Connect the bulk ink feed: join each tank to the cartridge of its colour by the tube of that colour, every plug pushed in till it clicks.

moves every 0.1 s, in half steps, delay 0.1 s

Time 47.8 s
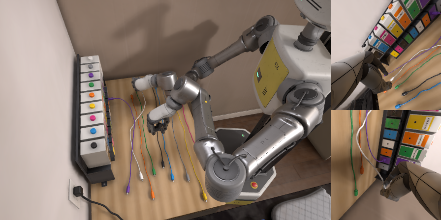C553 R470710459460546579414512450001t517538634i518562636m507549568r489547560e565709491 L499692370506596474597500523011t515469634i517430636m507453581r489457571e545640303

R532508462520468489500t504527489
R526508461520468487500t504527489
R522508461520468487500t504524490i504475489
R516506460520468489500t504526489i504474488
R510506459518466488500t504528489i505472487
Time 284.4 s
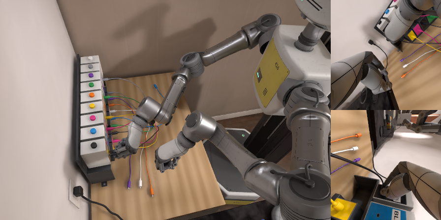C553 R457703349419554477523493403000t517539635i518562636m507549567r489546560e541674457 L508693331506597475597500523011t515469634i516430636m506453580r489457571e576610280

R494498501
R493498503
hold
R495498503
hold
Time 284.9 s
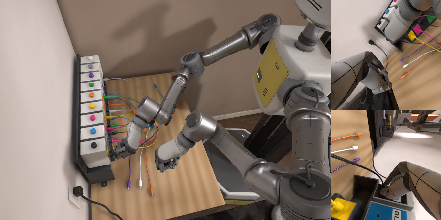C553 R456703349419555477523493403000t517539635i518562636m507549567r489546560e540674456 L508693331506597475597500523011t515469634i516430636m506453580r489457571e576610280

hold
hold
R492498503
R487498504
R485500504
R485502504
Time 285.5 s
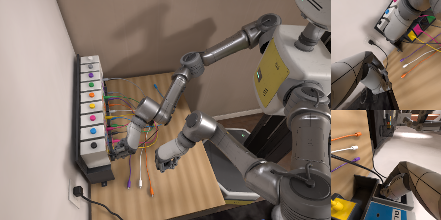C553 R455703349419554477523493403000t517539635i518562636m507549567r489546560e540673456 L509693331506597475597500523011t515469634i516430636m506453580r489457571e576610280

R483500506
R479502505
Rt505538481
Rt505538481
R483504506t505537482
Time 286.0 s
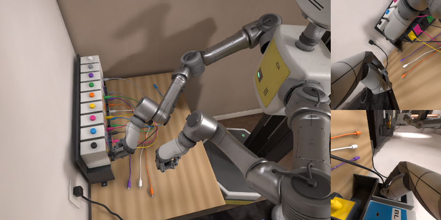C553 R455702349420555477523493403000t517539635i518562636m507549567r489546560e540671454 L509692331506597475597500523011t515469634i516430636m506453580r489457571e576610280

Rt505537482
Rt505537482
R489502505t505537482
R497502504t505537482
R504500503t505537482
R508498503t505537482
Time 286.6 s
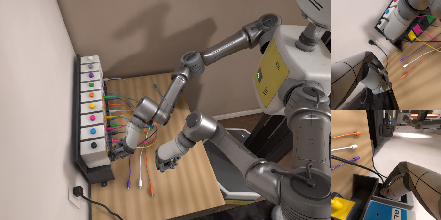C553 R455702349419555477523493403000t517539635i518562636m507549567r489546560e540672455 L509693331506597475597500523011t515469634i516430636m506453580r489457571e576610280

Rt505537482
R506498503t505537482
Rt505537482
Rt505537482
Rt503529488i505471487
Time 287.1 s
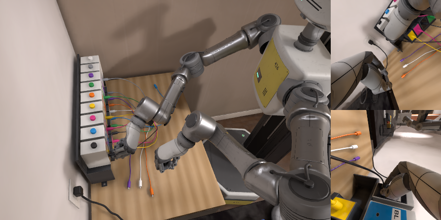C553 R455703349419554477523493403000t517539635i517562636m507549567r489546560e540673456 L508693331506597475597500523011t515469634i516430636m506453580r489457571e576610280

Rt501510497i502490497
R504498501t500499500i500500499
Ri499500500
R506496503i499500500
R515492506t500500499i500501500
R527486510t500498499i500502499
R542478514t499495499i500506499m500499503r500499503
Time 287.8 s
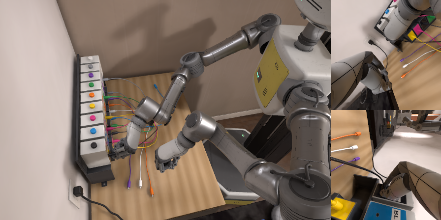C553 R456702349419554477523493403004t516536635i517565636m507549567r489546560e540674456 L508693331506597475597500523011t515469634i516430636m506453580r489457571e576610280

R556470516t499494500m500499504r500498506
R562468519i499504500m500499508r500497507
R559470523t500499500m500500505r500499506
R539488536498506500500r500500505
R519506553494514499500m499500502r500500503
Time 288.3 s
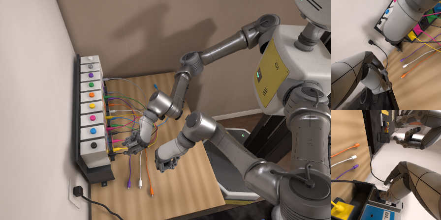C553 R469696353419554477523493403012t515531634i516571636m507547574r489543568e542680466 L508693331506597475597500523011t515469634i516430636m506453580r489457571e576610280

R505522576492522503500i500499500m499500502r500500502
R503528593489526507500m500500502
R508534600489528508500m500500502
R514536599488530510500m500500502
R520538598490530511500m500500502
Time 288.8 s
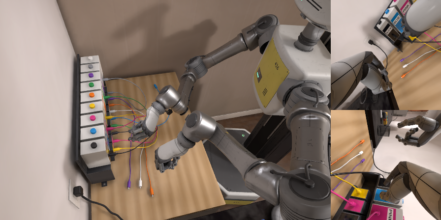C553 R471701373415551488505486401012t515531634i516570636m507547577r489544571e552698477 L508693331506597475597500523011t515469634i516430636m506453580r489457571e576610280

R525540596492530511500m500500502
R525538596495530507500m500500502
R522536598495532503500e573554525
R518532600494532499500e544528547
R514528601495532495500e527512554
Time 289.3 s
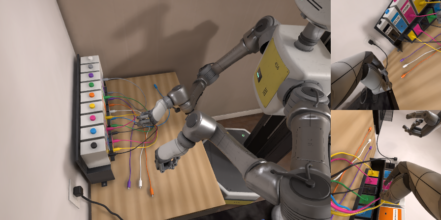C553 R476709395411545505484479404011t515531634i516570636m507547580r489544571e573717485 L508693331506597475597500523011t515469634i516430636m506453580r489457571e576610280

R508522602495532491500e531514539
R505518604495532489500e542524516
R508516602498534488500e541522508
R508514602498534488500
R510512602498534486500
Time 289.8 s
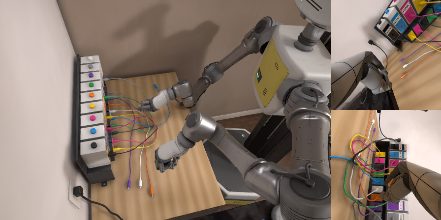C553 R479716422418551526457477413011t515531634i516570636m507547580r489544571e583722494 L508693331506597475597500523011t515469634i516430636m506453580r489457571e576610280

R511512605498534486500
R516508603496532483500
R518508604497532481500
R524508602499532480500
R528506601499532480500
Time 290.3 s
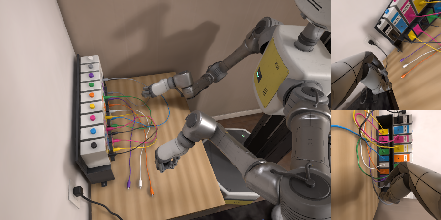C553 R483719451438564547430483431011t515531634i516570636m507547580r489544571e590724499 L508693331506597475597500523011t515469634i516430636m506453580r489457571e576610280

R534506600499532478500e508500517
R537504594499530478500e505498519
R535502580501526480500
R529500563500520484500
R519500535499512490500
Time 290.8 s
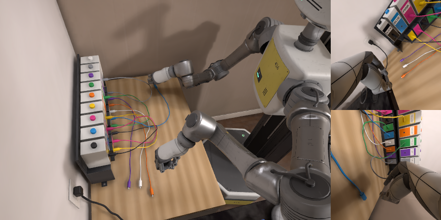C553 R492721475464573558413496451011t515531634i516570636m507547580r489544571e593724504 L508693331506597475597500523011t515469634i516430636m506453580r489457571e576610280

hold
hold
hold
R506528499513498506500
R509554495527498512500
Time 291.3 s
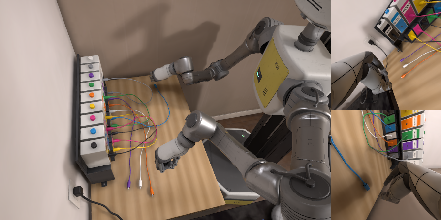C553 R494721480470574560410500456011t515531634i516570636m507547580r489544571e593724504 L508693331506597475597500523011t515469634i516430636m506453580r489457571e576610280

R511572492534498515500
R509568491530498514500
R509560495521498509500
R506544501509498505500
R502524502
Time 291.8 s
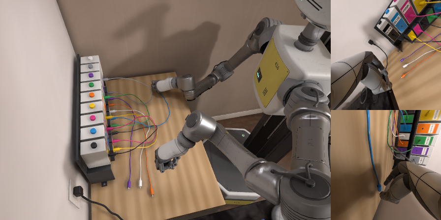C553 R496736478463555575411501455011t515531634i516570636m507547580r489544571e602727505 L508693331506597475597500523011t515469634i516430636m506453580r489457571e576610280

hold
hold
hold
R502504502t500503500i500496500
R502506502t501504500i501495500
Ri501494500
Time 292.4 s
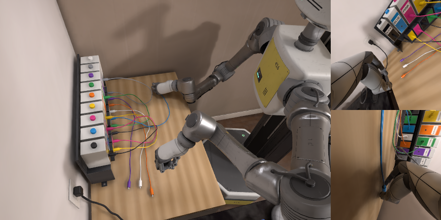C553 R496739479462554575411500454011t515531634i516569636m507547580r489544571e603727505 L508693331506597475597500523011t515469634i516430636m506453580r489457571e576610280

Rt501504500i501493499
Ri501492499
Rt501504500i501491499
Rt501505500i501491499
R504504503t501505500i502490499
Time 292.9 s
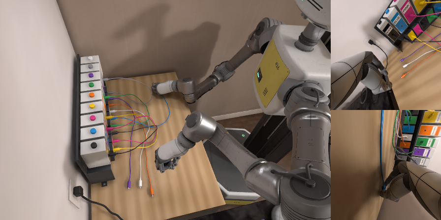C553 R496739478461553575411500454005t516536635i516566637m507547580r489544571e603727505 L509693331506597475597500523011t515469634i516430636m506453580r489457571e576610280

R502492500t501506499i502489498
R501474496t500503499i501492498
R497448492500498498500t501514495i502484494m500500498r500500499e472492498
R496428485500496498500t503524492i504478491m500500496r500500497e464488499
R495410477502488498500t503522492i504481492
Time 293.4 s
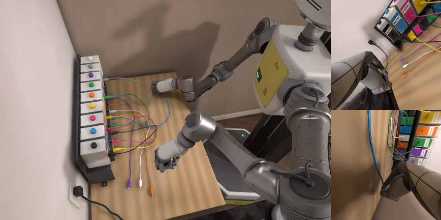C553 R495732477461554575412501453001t516537635i517561636m507547579r489544571e601727504 L508693331506597475597500523011t515469634i516430636m506453580r489457571e576610280

R496400469505480497500t502516495i502485495m500500497r500500497
R496400457507474497500t502515495i499484494m500500497r500500497
R494406443508470497500t502518494i500480492m500500497r500500497
R493422424508468497500t503520493i502477491m500500497r500500497
R493438410509466495500t504523491i505475490m500500497r500501497
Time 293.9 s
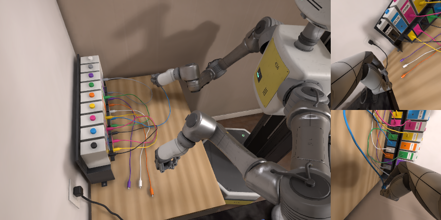C553 R494711467449552569421505439001t516538635i517562637m507547574r489544566e588722503 L508693331506597475597500523011t515469634i516430636m506453580r489457571e576610280

R494454400509466495500t504526489i505473488m500500497r500501497e438474469
R495464396509464495500t504529488i506470486m500500497r500501497
R495474394507464495500t504530487i506469485m500501497r500501498
R495480392507462495500t504529487
R495486392509462495500t504529487r500501499
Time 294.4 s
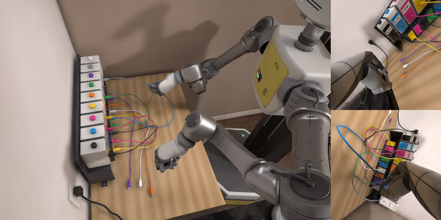C553 R491699438431549553446515417000t516538634i517561637m507548569r489545561e574716495 L508693331506597475597500523011t515469634i516430636m506453580r489457571e576610280

R495490392509462495500t504529488e454468467
R493492392507462495500t504529488e440452483
R493494392507460495500t504529488e435444487
R489494393507460495500t505529488e429432488
R487496393507462495500t505529488e434430478
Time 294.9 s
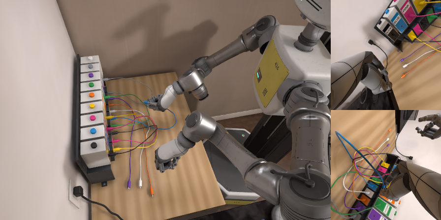C553 R488697409418548532477525406001t516538634i517561636m507548568r489546560e560706488 L508693331506597475597500523011t515469634i516430636m506453580r489457571e576610280

R485496395507464495500t505529488e435420477
R483498394507464495500t505529488e445428464
R475500395507466495500t505529488e457438449
R464506400505468495500t505529488
R445514415505470495500t505529488
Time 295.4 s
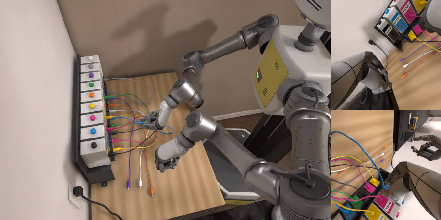C553 R483697381414550511507533406001t516538634i517561636m507548568r489546560e545688479 L508693331506597475597500523011t515469634i516430636m506453580r489457571e576610280

R428522435505474497500t505529488
R415526458500484498500t505529488
R415524474498492498500
R423518487
R441510492
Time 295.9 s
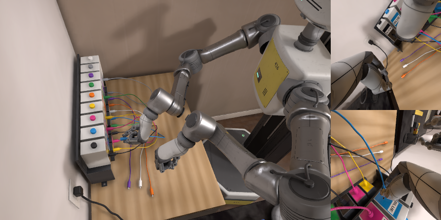C553 R465702367414552500521535409001t516538634i517561636m507548568r489546560e540677465 L508693331506597475597500523011t515469634i516430636m506453580r489457571e576610280

R466504497
hold
Rt505526490i505473488
Rt504518494i503481493m500501499
Rt503515496i502485495
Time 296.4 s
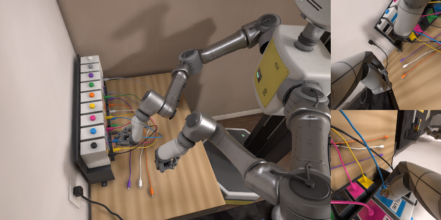C553 R457704365415552499522535409001t516538634i517561636m507548568r489546560e539673461 L508693331506597475597500523011t515469634i516430636m506453580r489457571e576610280

R498494500498500502500t504515495
R496490497
R494492499498502502500i503484494
R494496499
R494498501500500502500
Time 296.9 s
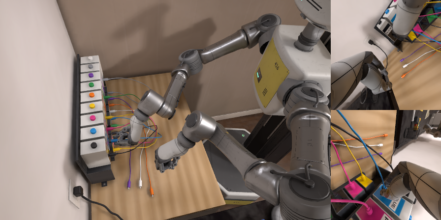C553 R456703365414551499521534408002t516538634i517562637m507549567r489546560e539673460 L508693331506597475597500523011t515469634i516430636m506453580r489457571e576610280

R492496499
R490498501
R490498501t504516495i503482494
R492498503t504519493i503479492
Rt504522492i503476490
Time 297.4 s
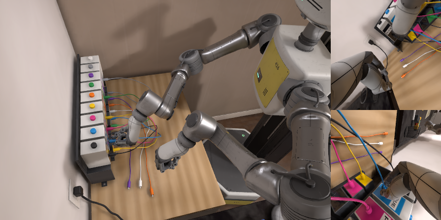C553 R454703364414551499521534408001t517538634i518562637m507549567r489546560e539672459 L509693331506597475597500523011t515469634i516430636m506453580r489457571e576610280

Rt505524491i504474489
Rt505527489i504471487
Rt506529488i504468485
R493498503t506535484i507464481
R490498503t507536482i508463480
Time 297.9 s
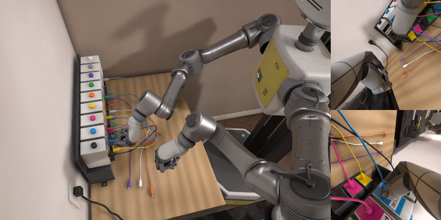C553 R454703364414551499521534408001t517538634i517562636m507549567r489546560e539672459 L509693331506597475597500523011t515469634i516430636m506453580r489457571e576610280

R485498504t507536482i508462480
R483498504t507536483
R479498505t506535483
R477500505t504535483i508460478
R477500505t504535483
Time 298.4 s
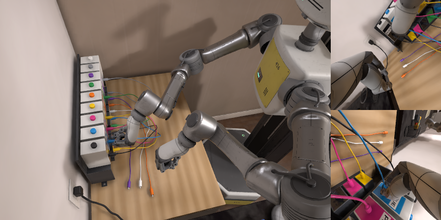C553 R453703364414551499521534408000t517540634i517562637m507549567r489546560e539671458 L509692331506597475597500523011t515469634i516430636m506453580r489457571e576610280

Rt504535483
Rt504535483
Rt504535483
Rt504535483
R485500504t504535483
R491500505t504535483
R497500504t504535483
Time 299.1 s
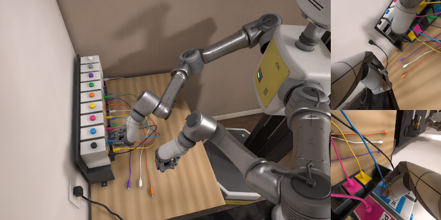C553 R452703364414551498522534408000t517539634i518562637m507549567r489546560e539670457 L509693331506597475597500523011t515469634i516430636m506453580r489457571e576610280

R504498503t504535483
R506498503t504535483
R506498503t504536483
Rt505536483
Rt504534484i507463480
Rt504535483
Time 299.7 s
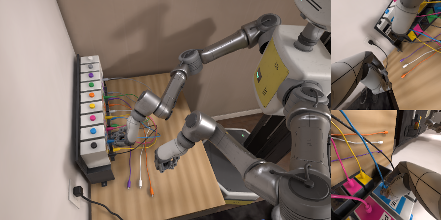C553 R453703364414551499521534408001t517539634i517562637m507549567r489546560e539671458 L508693331506597475597500523011t515469634i516430636m506453580r489457571e576610280

Rt502520493i503478492
R502498502t500502500i500498500
Rt500499500i501500500
Ri500501500
R506494501t500500499
R518484501i500500499
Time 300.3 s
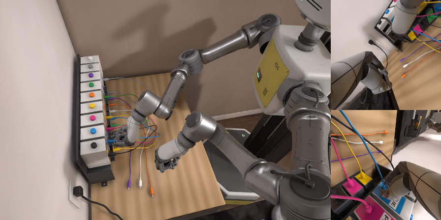C553 R453703364414551499521534408004t516536635i517564637m507549567r489546560e539671458 L508693331506597475597500523011t515469634i516430636m506453580r489457571e576610280

R534470505t500497499i500504499 L496510499494500499500
R549458509498502498500t499494500i499508498m500499505r500498505 L484534496486500496500
R551444522495510495500m500498508r500497507 L473556494475500494500
R542432544490520488500i499503500m500497507r500498507 L465570493467500493500
R529424563486528484500t500499500m500499505r500499506 L463574493463500493500e408542562
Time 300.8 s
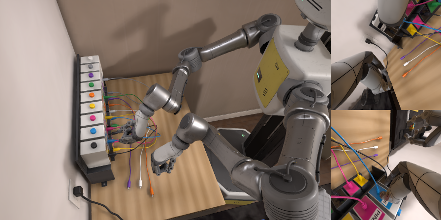C553 R462693367415552501518531407012t515531634i516571635m507547574r489544566e538672464 L504701329509593463597500523011t515469634i516430636m506453580r489457571e569613284

R518424575484532482500m499501504r500500504 L463576491461500490500e412546566
R509426578484532482500m499501504e483468548 L463572491463500493500e422550568
R503432577484534482500e481460548 L467570489469500493500e435554561
R499434575484534482500m500500502 L475554492476502497500
R497438574483534479500 L488528496
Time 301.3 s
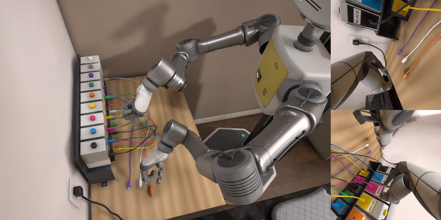C553 R466676386426566515496517402012t515531634i516571636m506547579r489543571e535668476 L495719325516577438597499524011t515469634i516430636m506453580r489457571e549625299

R497438574483534479500
R495440574484534482500 L502496500500500500500
R495444574484534482500
R493446574482534481500 L502498502
R493446576483534479500
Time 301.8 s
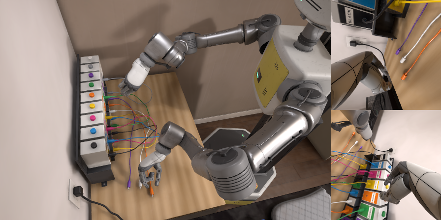C553 R465663404444580523469505405012t515531634i516571636m507547580r489543571e533663483 L494721325516574435597500523011t515469634i516430636m506453580r489457571e546628302

R491444577485532480500
R493444580484532482500
R494444582484534482500
R493444588484534482500
R493448594484532482500
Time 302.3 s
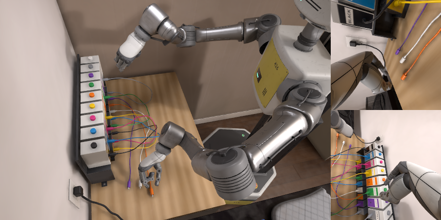C553 R463649424466591523443499418012t515531634i516571636m507547580r489543571e532657490 L494721325516574435597500523011t515469634i516430636m506453580r489457571e546628302

R493464592486528484500
R494490584488524486500
R495510562493518491500
R497510532497510495500
R503502508
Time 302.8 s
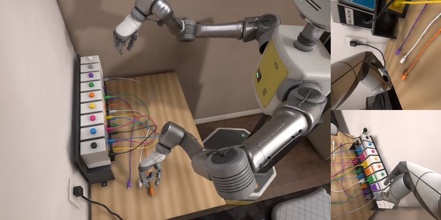C553 R462646444482597518427499431012t515531634i516571636m507547580r489543571e533654498 L494721325516574435597500523011t515469634i516430636m506453580r489457571e546628302

hold
L502498500
hold
L502500502498500500500
L499522504486500498500
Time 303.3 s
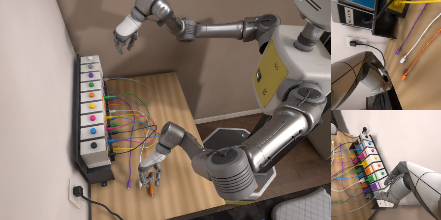C553 R462646444482597518427499432012t515531634i516571636m507547580r489543571e533655499 L494721325516574435597500523011t515469634i516430636m506453580r489457571e546628302

L499550504475500494500
L499566506467500493500
L499566508465500493500e455570576
L499556506474500496500e469556560
L502542502488500498500e485542536
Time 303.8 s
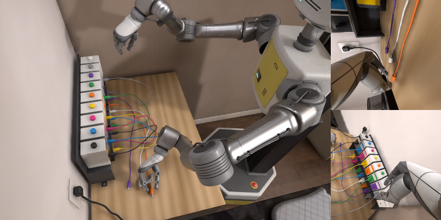C553 R462646444482597518427499432012t515531634i516571636m507547580r489543571e533655499 L494735325520556420597500524011t515469634i516430636m506453580r489457571e538640314

L502522500
L504510501
hold
Li500499500
Lt500499500i500502500
Lt501496500i501505500
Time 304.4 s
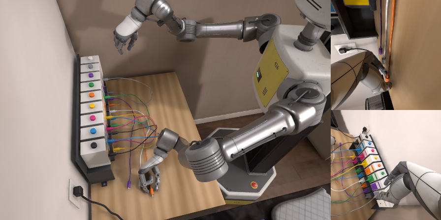C553 R462646444482597518427499432012t515531634i516571636m507547580r489543571e533655499 L494739325520554418597500524011t515469634i516430635m506453580r489457571e536645318

L502500500
Lt501496500i501507499
Lt501496500i501508499
hold
L502502500t501496500i501507500
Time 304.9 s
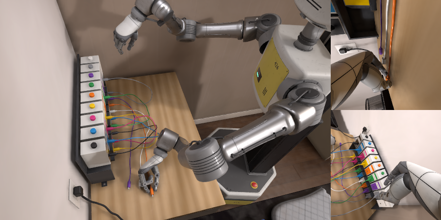C553 R462646444482597518427499432012t515531634i516571636m507547580r489543571e533655499 L493739325520554418597501524005t516465634i517435636m506453580r489457571e536645318

Lt501495500i501507499
L504500501t500496499i501506498
L502490502t501486495i503516494m500500498r500499498
L499474506t503476490i505526488m501500496r500500497
L497452510t503474490i505526488r500500497
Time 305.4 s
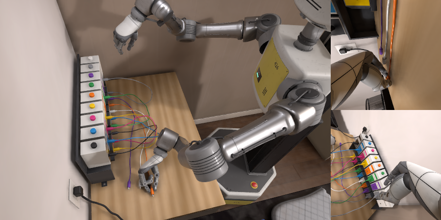C553 R462646444482597518427499432012t515531634i516571636m507547580r489543571e533655499 L493738326520554418597500524002t516463634i517438636m506453580r489457571e536645318

L496434516500502500500t501483494i503518493m500500497r500500497
Re500502498 L497418522498510498500t501488496i502513495m500500497r500500497e498442498
L500406530497518495500t501488496m500500497r500500497e501432496
L512406546497526495500t501486496i502514495m500500497r500499497e502432498
L526414560495528493500t502482494i503517493m500500497r500499497e499438508
